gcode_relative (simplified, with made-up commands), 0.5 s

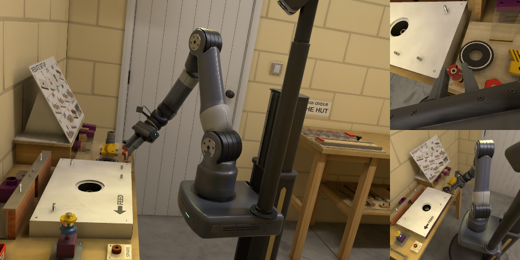R 336 -251 81, 68 29 -67, 39 -92 0, 26. Base. Camera 540 1042 542, -33 -91 -26, -94 30 15

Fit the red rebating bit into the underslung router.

G91 G1 X44.6 Y74.6 Z29.4 A-0.3 B-0.4 C-0.1 S0.0
